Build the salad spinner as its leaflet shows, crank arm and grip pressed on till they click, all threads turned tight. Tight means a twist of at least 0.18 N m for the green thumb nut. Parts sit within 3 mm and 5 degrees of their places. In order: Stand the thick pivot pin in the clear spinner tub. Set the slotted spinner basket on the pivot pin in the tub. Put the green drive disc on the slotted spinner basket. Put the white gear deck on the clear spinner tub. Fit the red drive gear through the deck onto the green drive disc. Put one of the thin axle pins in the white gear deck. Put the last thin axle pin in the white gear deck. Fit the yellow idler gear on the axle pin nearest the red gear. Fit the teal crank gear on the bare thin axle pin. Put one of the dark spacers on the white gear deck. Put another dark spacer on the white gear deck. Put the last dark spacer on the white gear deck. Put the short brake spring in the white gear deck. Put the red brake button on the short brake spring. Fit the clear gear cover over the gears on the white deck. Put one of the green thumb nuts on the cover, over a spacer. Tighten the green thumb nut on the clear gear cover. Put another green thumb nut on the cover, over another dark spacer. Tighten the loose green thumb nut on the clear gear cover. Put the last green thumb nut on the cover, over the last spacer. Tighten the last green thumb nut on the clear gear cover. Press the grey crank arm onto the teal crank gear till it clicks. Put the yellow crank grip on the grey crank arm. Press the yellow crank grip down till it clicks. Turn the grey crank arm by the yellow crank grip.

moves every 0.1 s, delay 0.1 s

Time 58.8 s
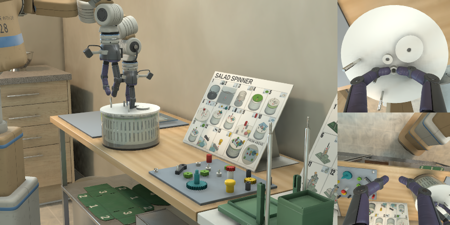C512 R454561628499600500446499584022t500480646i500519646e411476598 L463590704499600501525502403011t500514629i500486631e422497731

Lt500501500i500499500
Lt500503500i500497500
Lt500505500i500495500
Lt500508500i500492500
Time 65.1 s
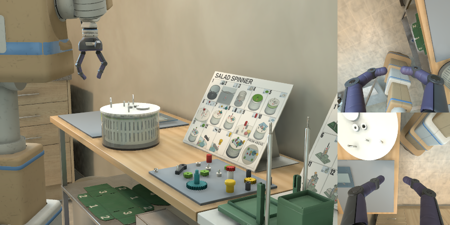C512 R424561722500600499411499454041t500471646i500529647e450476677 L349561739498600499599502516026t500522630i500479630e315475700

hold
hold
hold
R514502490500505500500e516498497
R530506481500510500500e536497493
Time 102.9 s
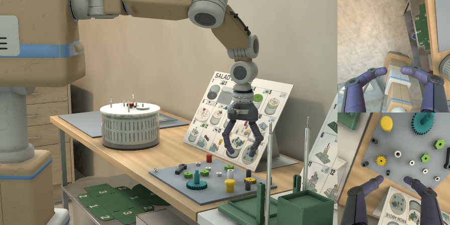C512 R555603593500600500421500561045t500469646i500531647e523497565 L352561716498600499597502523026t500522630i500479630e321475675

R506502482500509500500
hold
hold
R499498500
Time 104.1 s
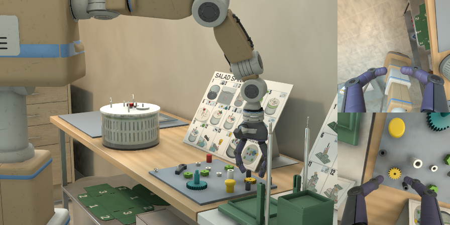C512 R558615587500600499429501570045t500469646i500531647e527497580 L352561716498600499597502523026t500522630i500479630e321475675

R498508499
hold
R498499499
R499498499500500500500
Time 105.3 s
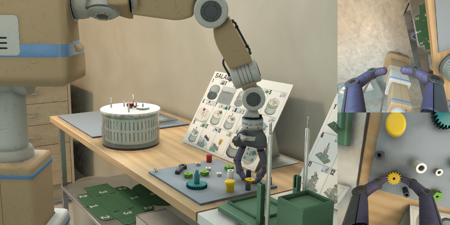C512 R558618587500600500429500570028t500478646i500523646e527498584 L352561716498600499597502523026t500522630i500479630e321475675

Rt500502499i500496499
Rt500506497i500489496
Rt500511495i500482493
Rt500512495i500481493
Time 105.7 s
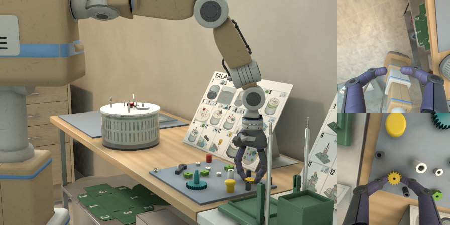C512 R558618587500600500429500570025t500480645i500522646e527498584 L352561716498600499597502523026t500522630i500479630e321475675

R498494499t500512496
R498486499
R498481499
R499480499e499488488 Le503502500
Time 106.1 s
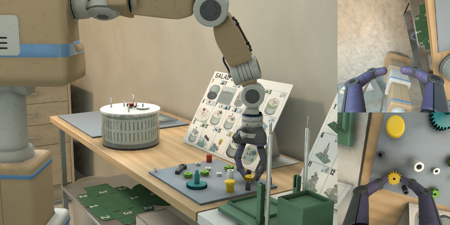C512 R558614587500600500429500570024t500480645i500521646e526495579 L352561716498600499597502523026t500522630i500479630e321475675

R499485500
hold
R499497500
hold
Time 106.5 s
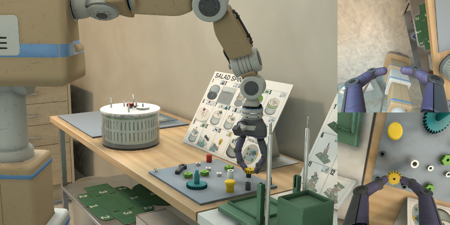C512 R558611587500600500429500570024t500480645i500521646e526493577 L352561716498600499597502523026t500522630i500479630e321476675

hold
R499489499
R498479502500499500500
R492473515500492500500
R485474530500485500500
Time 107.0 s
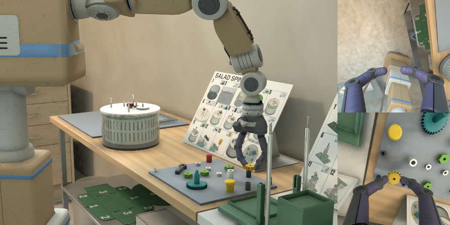C512 R557605588500600500428500569024t500480645i500521646e525489573 L352561716498600499597502523026t500522630i500479630e321476675

R478477546500477500500
R474483557500473500500
R471485561500470500500
R470486561500470500500
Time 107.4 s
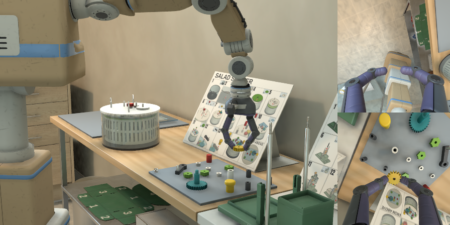C512 R548597609501600500409500541024t500480645i500521646e526488577 L351561716498600499597502523026t500522630i500479630e321476675

R468486559500470500500
R465485560500470500500
R464486558500470500500
R463486557500470499500
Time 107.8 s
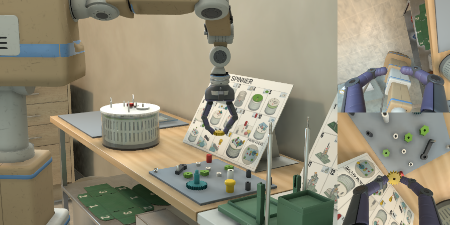C512 R535592634501600500400501497024t500480645i500521646e527494591 L352561716498600499597502523026t500522630i500479630e321476675

R462486555500470499500
R459486555500470500500
R457486553500470500500e487504555
R454486553500470500500e482493558
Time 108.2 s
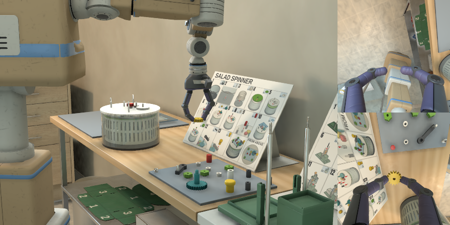C512 R521587655501600500408501460024t500480645i500521646e526499605 L352561716498600499597502523026t500522630i500479630e321476675

R454485552500469499500e476485561
R453486549500470499500e470480559
R450486549500470499500e463476557 Le504500500
R450487546500470500500e458476553
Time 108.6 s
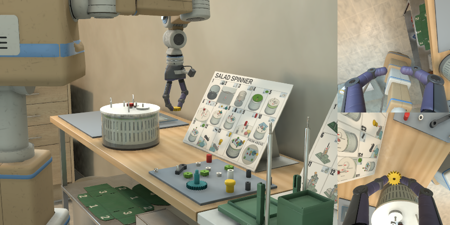C512 R500581680501600501439501421024t500480645i500521646e512491635 L352561716498600499597502523026t500522630i500479630e321475675

R449488544500470500500e453482548
R449488543501471499500
R449490540500472499500
R453494535500474499500
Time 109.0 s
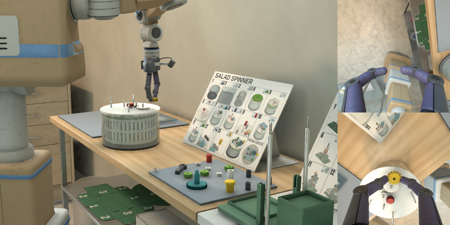C512 R479577699502600501478501402024t500480645i500521646e491486654 L352561716498600499597502523026t500522630i500479630e321475675

R468503523501482500500
R482511511501491500500
R495510502
hold
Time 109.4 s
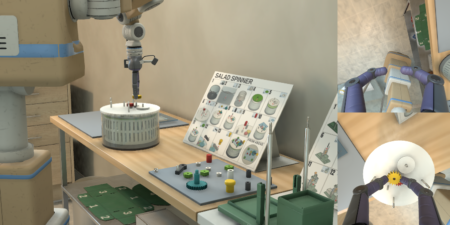C512 R467579709502600501500501400024t500480645i500521646e480488659 L351561716499600499597502523026t500522630i500479630e321475675

R500499498
hold
R499499498
R499502498501500501500
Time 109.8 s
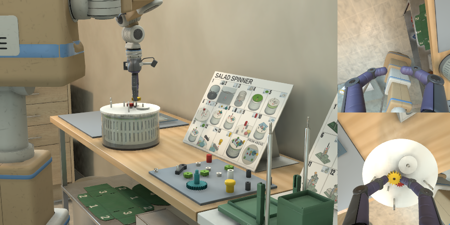C512 R468580709502600502500502400024t500480645i500521646e480488659 L351561716498600499597502523026t500522630i500479630e321475675

R499504498501500502500
R500505497
R500505497
R499506498
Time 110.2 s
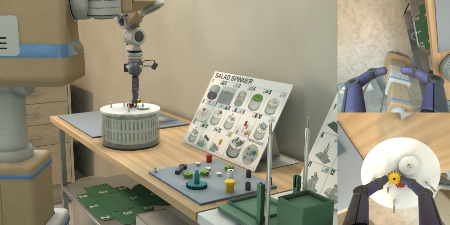C512 R468582709500600502500502400024t500480645i500521646e481490659 L351561716498600499597502523026t500522630i500479630e321475675

R499506498
R499503498
hold
hold
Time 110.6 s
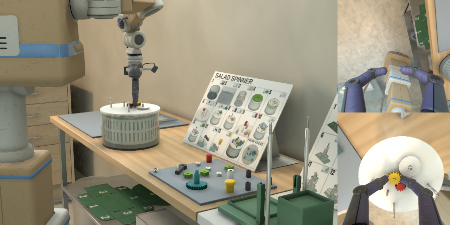C512 R468584709500600502500502400024t500480645i500521646e481491659 L351561716498600499597502523026t500522630i500479630e321475675

hold
Rt500506498i500491498
Rt500500499i500499500
Rt500498500i500502500
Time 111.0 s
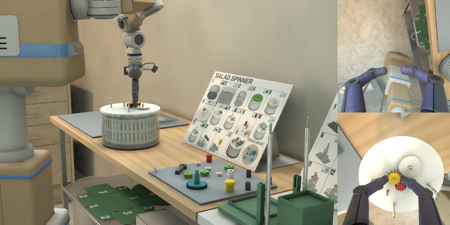C512 R468584709500600502500502400026t500480645i500522646e481491659 L351561716498600499597502523026t500522630i500479630e321475675

Rt500496500i500504500
Rt500492501i500507500
Rt500492500i500507500
Rt500494500i500504500
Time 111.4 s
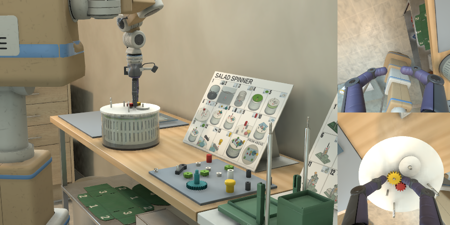C512 R468584709500600502500502400036t500474646i500527646e481491659 L351561716498600499597502523026t500522630i500479630e321475675

hold
R499495498
R499488498
R506484490500503500500t500504501i500496501
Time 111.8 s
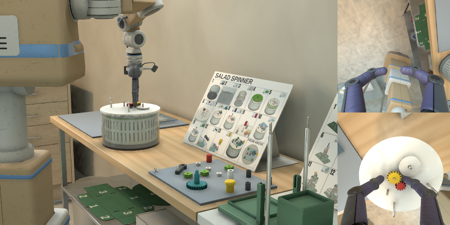C512 R467583709500600502500502400043t500470646i500529646e481490659 L351561716498600499597502523026t500522630i500479630e321475675

R518485475500509500500
R530491461500515501500t500501500i500499500
R538498451500520501500t500504499i500493499
R539504446499522501500t500501500i500498500
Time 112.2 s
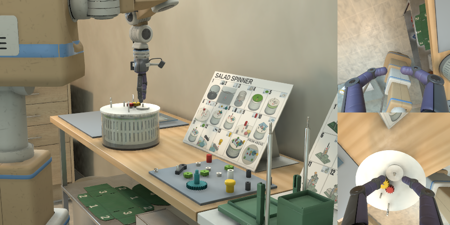C512 R479579695500600503480503402036t500473646i500526646e500488648 L351561716498600499597502523026t500522630i500479630e320475675

R538507443499522501500i500499500e544504457
R534508443499522500500
R532509441499522500500
R529511440499522501500
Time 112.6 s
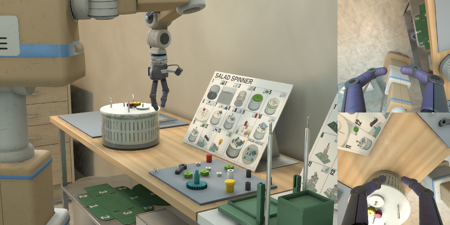C512 R494583671500600502450502414034t500474646i500525647e518490628 L352561716498600499597502523026t500522630i500479630e321475675

R529512439499522501500
R527512437499522500500
R524512437499522500500
R521512438499522500500
